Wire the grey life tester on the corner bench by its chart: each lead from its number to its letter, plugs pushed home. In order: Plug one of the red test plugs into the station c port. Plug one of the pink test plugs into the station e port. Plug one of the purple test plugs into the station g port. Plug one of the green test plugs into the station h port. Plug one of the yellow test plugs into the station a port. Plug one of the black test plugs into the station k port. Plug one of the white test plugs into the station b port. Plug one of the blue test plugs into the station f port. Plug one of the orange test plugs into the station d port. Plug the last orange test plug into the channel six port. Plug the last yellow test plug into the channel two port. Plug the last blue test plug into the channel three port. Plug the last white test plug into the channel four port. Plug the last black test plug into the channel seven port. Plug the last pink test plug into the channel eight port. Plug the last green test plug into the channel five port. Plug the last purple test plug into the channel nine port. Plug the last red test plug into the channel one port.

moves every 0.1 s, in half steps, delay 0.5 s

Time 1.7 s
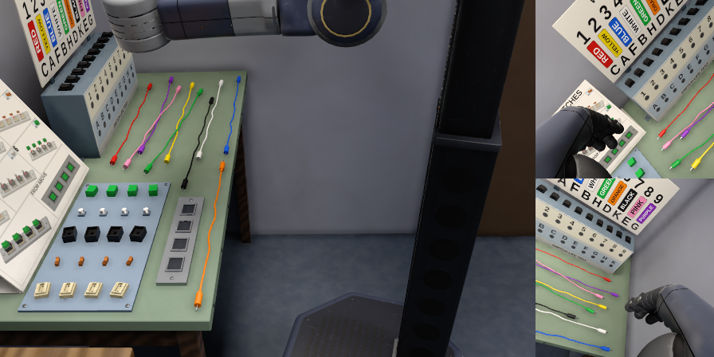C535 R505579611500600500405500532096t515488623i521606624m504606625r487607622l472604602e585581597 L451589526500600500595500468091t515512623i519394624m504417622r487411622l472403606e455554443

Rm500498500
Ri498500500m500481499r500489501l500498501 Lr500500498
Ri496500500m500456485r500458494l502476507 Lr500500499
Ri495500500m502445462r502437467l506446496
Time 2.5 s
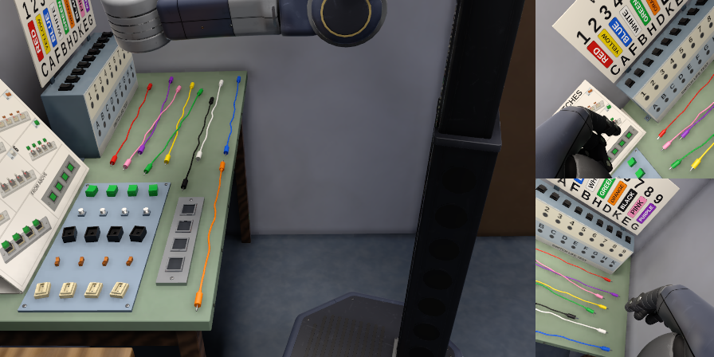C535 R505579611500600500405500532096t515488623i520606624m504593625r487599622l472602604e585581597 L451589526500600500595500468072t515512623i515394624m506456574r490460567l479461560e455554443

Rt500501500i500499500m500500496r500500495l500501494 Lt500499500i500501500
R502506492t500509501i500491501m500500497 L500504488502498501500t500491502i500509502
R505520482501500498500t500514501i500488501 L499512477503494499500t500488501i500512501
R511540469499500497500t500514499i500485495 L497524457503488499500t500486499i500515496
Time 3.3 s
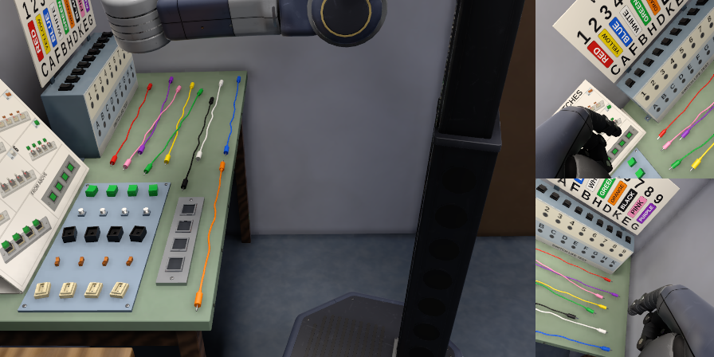C535 R505581610500600500405500532062t515494624i515599625m506544575r490540567l479539560e586583596 L451590525500600500595500469064t515507624i515400625m506456574r490460566l479461560e455555441

R523600431498500492500t501511495i501491499e521570418 L490558396507470499500t501488492i501510498
R518582441497500494500t501510498i501495500e515556426 L493550411504476500500t500490498i501511500
R512556459499500495500t501509500i501495500 L495534440502484501500t501489499i501505500
R510540471t500501501i500499500e498532451 L496524459502488501500t500495500i499500500
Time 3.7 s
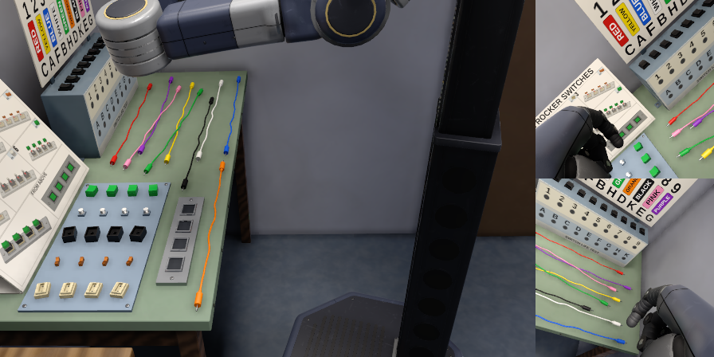C535 R508596600505600498405505532033t516512614i516578610m506543574r490540566l479539560e590595586 L449598510500600504599500484036t516490617i516421612m506456574r490460566l479461560e456562426

R508536477499500497500t500501499i501492497m500500498r500500498l500500499e471552430 L496522463502488501500t500498498i501506497m500500499r500500499l500500499
R508536477499500497500t500498500i500497500m500501500r500501500l501500500e431574394 L497522461503488499500t500503500i500502500m500500501r500499500l501500500
R509536473499500497500t500503500m500500501e404576365 L498522460503488499500t500499501m500500501
R511538469499500495500t501507498i501495499m500500499r500500499l500500499e392556351 L497522457502488501500t500496499i500504499m500499500r500500499
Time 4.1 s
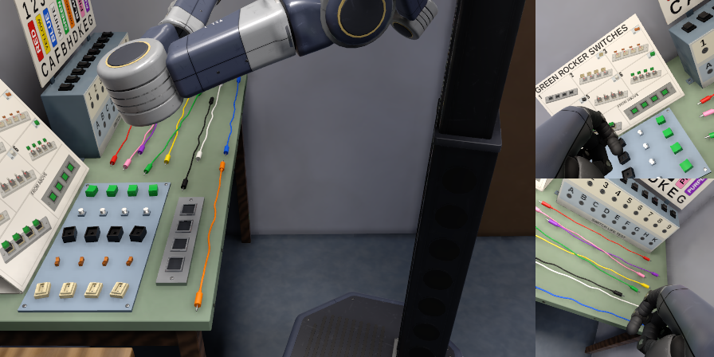C535 R512615587510599496406511532016t517525606i517569608m506543574r490540566l479539560e593607570 L447610491500600508600500503017t517476606i517433608m506457574r490460566l479461560e461570410

R511542469t500501500i500501501m500499500r500499500l500500499e390528350 L496524454502488501500t500500501i500500501m500499500r500501500
R511544469499500495500t500499500i500502500m500500501l500500501e399504357 L496524454502488501500t501500500
R511542469t500499501i499503501m500500501r500500501l500500501e420486378 L497524457502488501500t501500501i500498501
R512552463499498495500e446472381 L497530448503484502500t500499500i500499500m500501500
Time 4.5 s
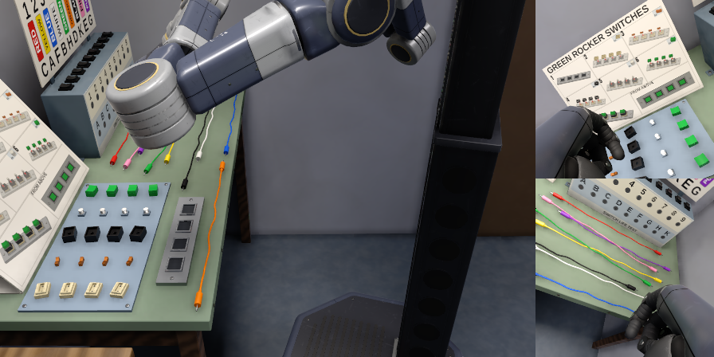C535 R514623582512599496406512532012t517526606i518564607m506544574r490540566l479539559e581621548 L446615483499599510599500512012t517474606i518436607m506457574r490460566l479461559e465573402

R517574450498498492500e477456374 L496544426504478500500r500499500
R524592438498500492500e496442369 L492554408506472501500
R531600433499500490500e502436379 L491558398505470503500
R538600437497500489500e503436405 L492558397505470503500
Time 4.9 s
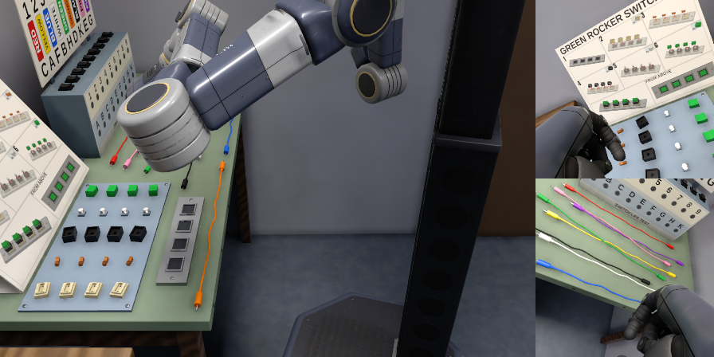C535 R515632576515599495407516532010t517529606i518564608m506543574r490540566l479539559e559624517 L444620473497599511598500521011t518472606i518436608m506456574r490460566l479461560e471576394

R548598444497500489500e506444430 L491558398505470503500
R557596452498500487500e506456448 L492556405505470503500
R569592459496500486500e507470467 L494548418504474505500
R578586464496500486500e508480482 L495538435502480504500
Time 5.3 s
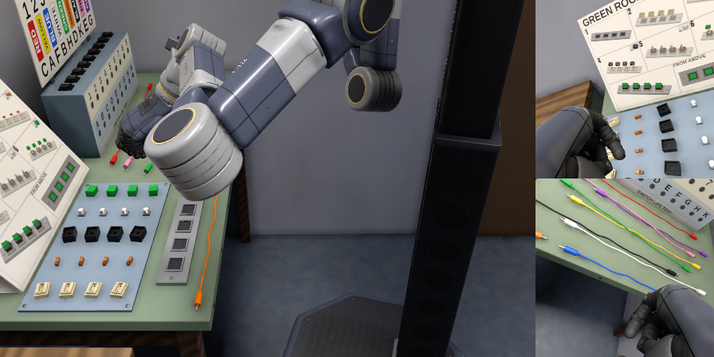C535 R519649564520598493407521531009t518530607i517565608m506543574r490540566l479539560e556612490 L442630457494599515592500538010t517471606i518435608m506457574r490460566l479461560e485580380

R585582468496500486500e508490491 L497528452501486503500
R589580470495500485500e508498498 L499518469502490501500
R589580473495500485500e509504505 L501506487
R586578475496500486500e508510509
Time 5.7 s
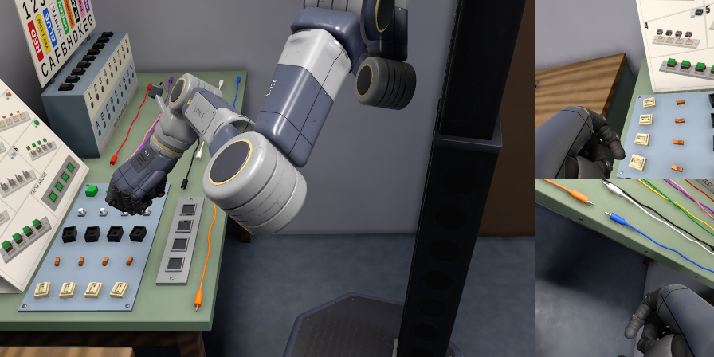C535 R531670552529595491410530530009t518530607i517565608m506543574r490540566l479539560e557602478 L440643435489598517582500558010t517471606i518435608m506457574r490460566l479461560e502582370

R577568477497500489500e507512511
R564554481497500489500
R545540486498500492500
R527526493
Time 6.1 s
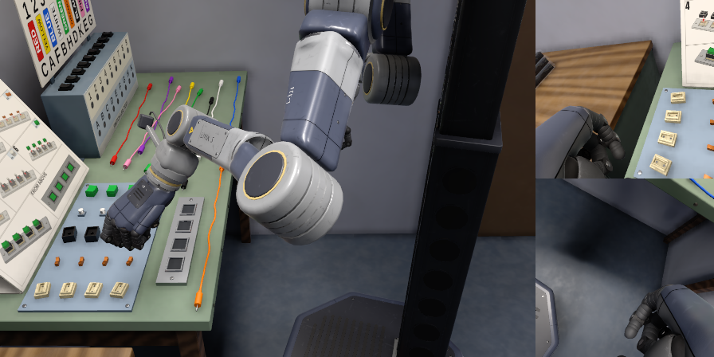C535 R547686545538592487413540529009t518530607i517565608m506543574r490540566l479539560e558601477 L438648426485597518576500565010t517471606i518435608m506457574r490460566l479461560e506583369

R513510498
R504502500
R502500501498500499500
hold
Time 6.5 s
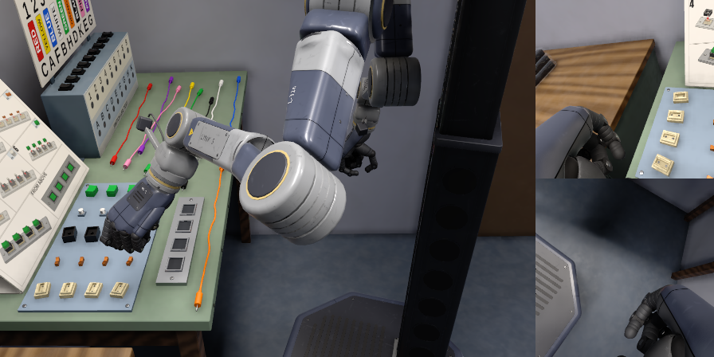C535 R565702539547587484417549528009t518530607i518565608m506543574r490540566l479539560e561604480 L438649425485597518576500565010t517471606i518435608m506457574r490460566l479461560e507582369

hold
hold
hold
L503498502
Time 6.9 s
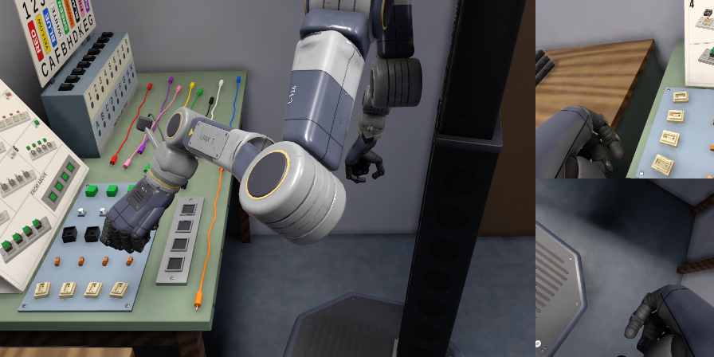C535 R567704538547587484418550528009t518530607i517565608m506543574r490540566l479539560e561604480 L438649425485597517576500565010t517471606i518435608m506457574r490460566l479461560e507582369

L505496503
R503500502
hold
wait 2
B502498497
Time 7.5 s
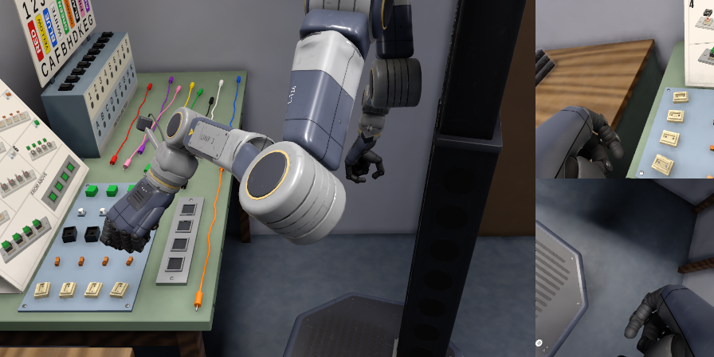C535 R567704538548586484418550527009t518530607i518565608m506543574r490540566l479539560e561604480 L439648426485597518576500565010t517471606i518435608m506457574r490460566l479461560e507582369

B507493491
B513486482
L498500508 B519479474
B525473467
B530467460
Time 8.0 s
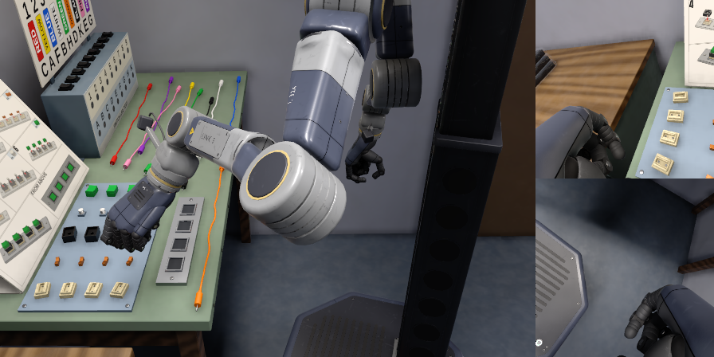C535 R568704539548586484418550527009t518530607i517565608m506543574r490540566l479539560e561605481 L439648426485597518576500565010t517471606i518435608m506457574r490460566l479461560e506582369

B534462454
B537458449
B540454445
B542451441
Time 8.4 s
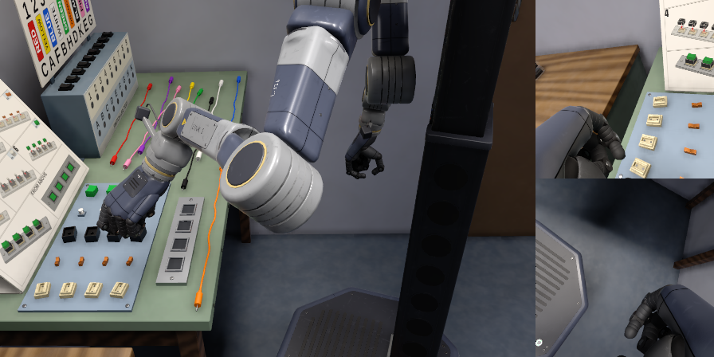C535 R568704547546587481420550532009t518530607i518565608m506543574r490540566l479539560e557605492 L432648442486597519580500560010t517471606i518435608m506457574r490460566l479461560e494583384

R502500501500500500500 B544449438
B545448436
B545447436
B545447436
